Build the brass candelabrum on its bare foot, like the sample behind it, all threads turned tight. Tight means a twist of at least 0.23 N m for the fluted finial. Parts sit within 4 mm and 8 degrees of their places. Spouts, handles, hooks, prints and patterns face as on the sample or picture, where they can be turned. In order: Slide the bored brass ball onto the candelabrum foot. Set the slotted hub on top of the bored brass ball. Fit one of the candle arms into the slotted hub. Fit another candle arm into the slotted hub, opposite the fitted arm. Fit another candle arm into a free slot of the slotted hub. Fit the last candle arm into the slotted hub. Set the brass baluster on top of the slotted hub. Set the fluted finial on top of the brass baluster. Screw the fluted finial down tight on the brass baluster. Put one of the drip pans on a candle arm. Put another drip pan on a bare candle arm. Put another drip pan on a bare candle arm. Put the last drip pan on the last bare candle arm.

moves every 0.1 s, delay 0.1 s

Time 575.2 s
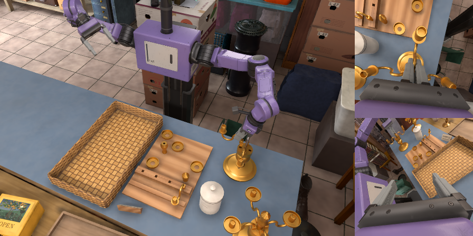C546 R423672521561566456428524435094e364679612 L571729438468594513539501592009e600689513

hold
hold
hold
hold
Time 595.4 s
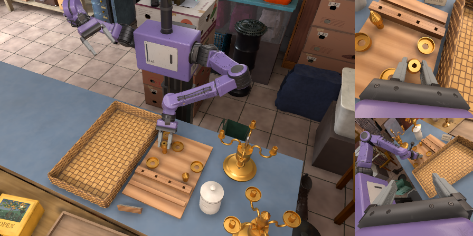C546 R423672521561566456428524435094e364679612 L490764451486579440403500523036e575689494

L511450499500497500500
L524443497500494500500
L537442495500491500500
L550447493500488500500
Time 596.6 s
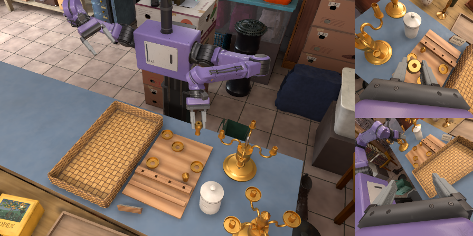C546 R423672521561565456428524435094e364679612 L532721445506579439401500489036e601689515

L557462492500486500500
L546470494500488500500
L534477496500491499500
L521486497
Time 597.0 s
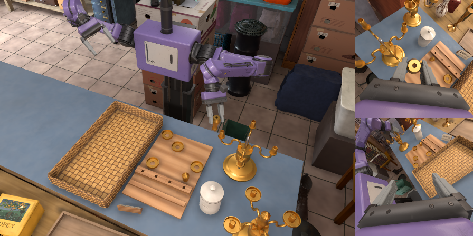C546 R423672521561566456428524435094e364679612 L549710442514579440403499476036e606693520

L511493498500497499500
L504497499
hold
hold
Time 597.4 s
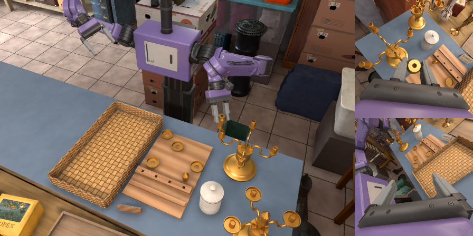C546 R423672521561566456428524435094e364679612 L553707442517579441404500472036e606694521

L507499498
L515499495
L528499490
L539500486
L549499482
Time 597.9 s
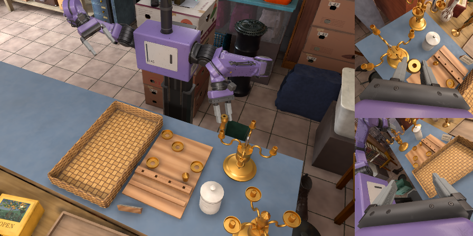C546 R423672521561566456428524435094e364679612 L556707441517579441404500472036e607695522

L555499480499500499500
L555499480
L550501482
Re500500499 L537504486e504511507
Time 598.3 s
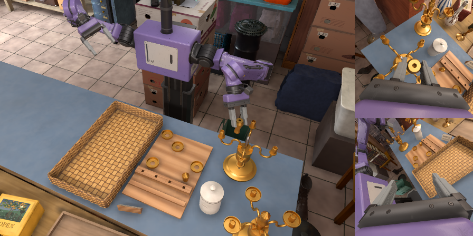C546 R423672521561566456428524435094e364679612 L572707435517579441404500472036e609703525

L523508491e504508507
L512511496
L504512498
L501513499
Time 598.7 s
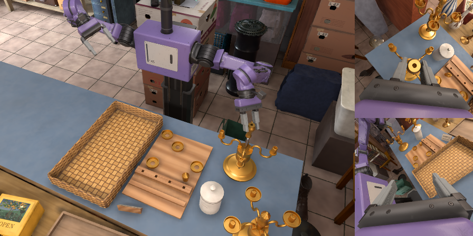C546 R423672521561566456428524435094e364679612 L582709431518578440404500472036e610706527

L500513499
L500511501
L499507504
L499506503
